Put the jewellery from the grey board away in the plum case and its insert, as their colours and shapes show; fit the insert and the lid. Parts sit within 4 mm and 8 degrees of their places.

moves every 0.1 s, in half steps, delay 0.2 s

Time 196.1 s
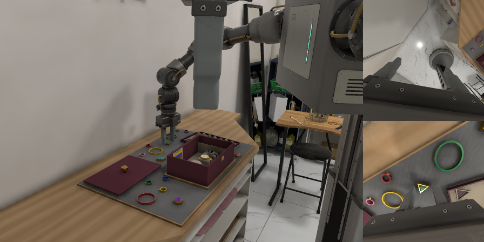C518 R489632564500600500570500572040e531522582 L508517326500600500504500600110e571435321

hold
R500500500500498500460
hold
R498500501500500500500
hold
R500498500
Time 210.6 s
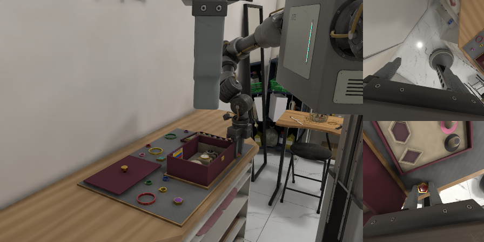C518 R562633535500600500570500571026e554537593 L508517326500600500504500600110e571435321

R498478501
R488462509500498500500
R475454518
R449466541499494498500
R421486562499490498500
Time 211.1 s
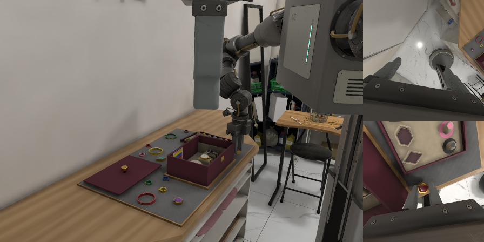C518 R561628536499600500570501572026e553534594 L508517326500600500504500600110e571435321

R399498582500488500500e530446529
R392500586501488502500e518454519
R403498578501490502500
R420500561501492502500
R450506538500494500500
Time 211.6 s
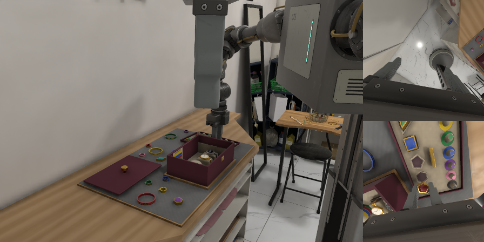C518 R539625553500600500563500577026e558521601 L508517326500600500504500600110e571435321

R477514517
hold
hold
hold
R500500500
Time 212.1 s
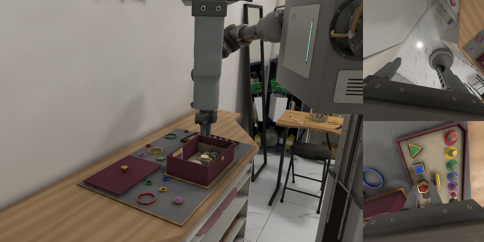C518 R530627560500600500560500580026e558520601 L508517326500600500504500600110e571435321

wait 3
R500510500
R500520500
R500520500
R498516501
R500512500
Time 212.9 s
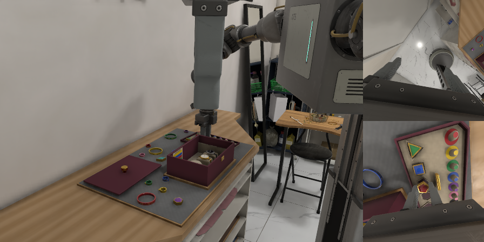C518 R530629560500600500561500580026e557521600 L508517326500600500504500600110e571435321

R500510500
R500506500
R500504500
R500502500
hold
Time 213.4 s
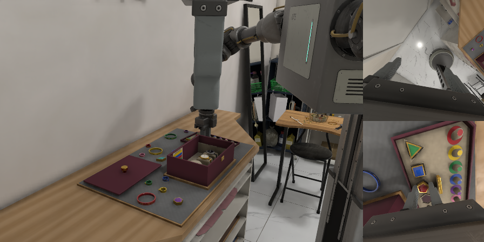C518 R530632560500600500561500580026e557523600 L508517326500600500504500600110e571435321

hold
R500500500500500500510
hold
hold
hold
R500498500
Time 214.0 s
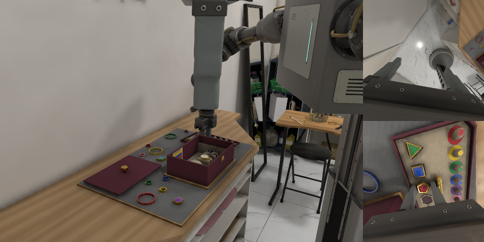C518 R530632560500600500561500580036e557523600 L508517326500600500504500600110e571435321

R500492500
R500480500
R500454500
R500428500
R500408496
R496406484e498454505
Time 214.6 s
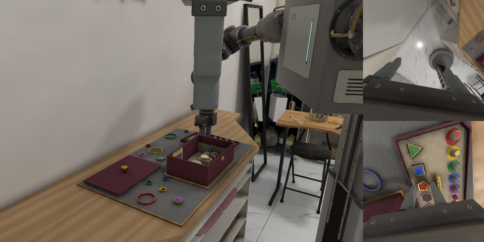C518 R530628560500600500561500580036e558521601 L508517326500600500504500600110e571435321

R490424457502502499500
R480450424502504499500
R469476392499504498500
R463490371499506498500
R462498362499506498500e361500395
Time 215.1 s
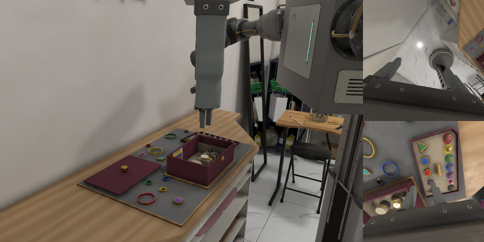C518 R528608552499600500562500579036e554512600 L508517326500600500504500600110e571435321

R463500360500506500500e364494374
R462500362500508500500e383500369
R465500359500508500500e397496366
R464500362500506500500e411490356
R464498362500506500500e425486355
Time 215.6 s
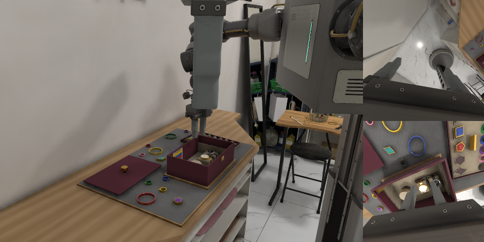C518 R518607515500600500566500575036e517513567 L508517326500600500504500600110e570435321

R463500360498506501500
R463500360498506501500
R463504360500506500500
R462512362500508500500
R465536370
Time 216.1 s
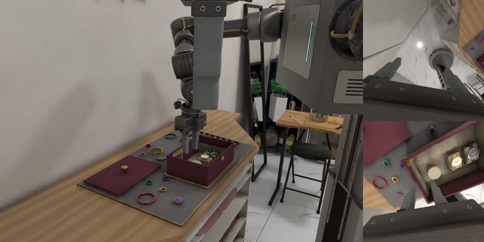C518 R509607480500600500570500571036e503513531 L508517326500600500504500600110e571435321

R468562384498506501500e505544380
R479580416
R485580450499504503500
R492562479e517556472
R497538497e510536494
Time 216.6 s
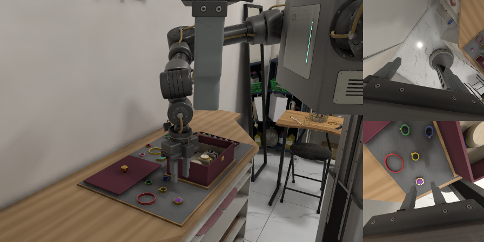C518 R502618453501600500574499568036e504521507 L508517326500600500504500600110e571435321

R499516503
hold
R500500500
hold
hold
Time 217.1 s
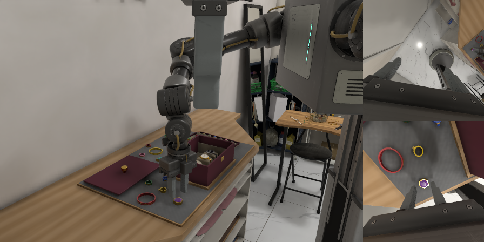C518 R501627450500600500574500567036e506529503 L508517326500600500504500600110e571435321

R501500502
hold
hold
hold
R500504500500500500504
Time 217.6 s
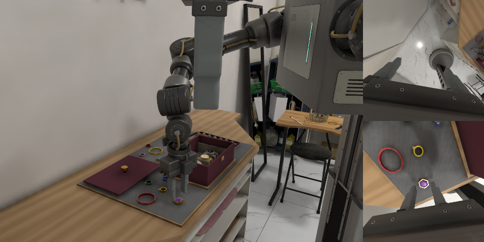C518 R501627450500600500574500567036e506529503 L508517326500600500504500600110e571435321

R501512502
R501522502
R501528502
R502526499
R502518499
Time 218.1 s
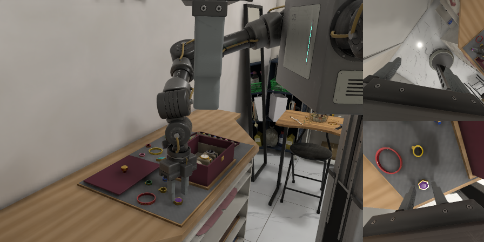C518 R501630450500600500574500567040e507530503 L508517326500600500504500600110e571435321

R500508500
hold
hold
R500500500500500500460
hold
R500500500
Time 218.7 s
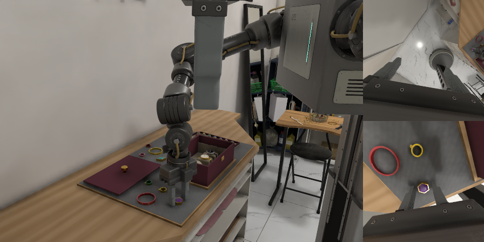C518 R501633450500600500574500567040e508533502 L508517326500600500504500600110e571435321

hold
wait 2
R501498502
R501492502
R501480502
R504452509
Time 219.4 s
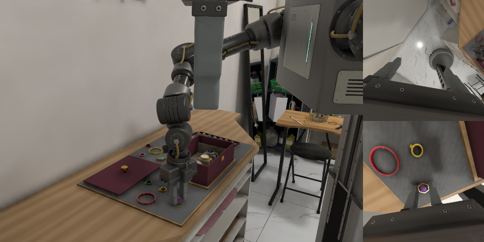C518 R501633450500600500574500567025e508533502 L508517326500600500504500600110e571435321

R509424524
R520404559500498500500
R532398590500494500500e478416594
R541410619501494497500e485408613
R549432633501492497500e499424620
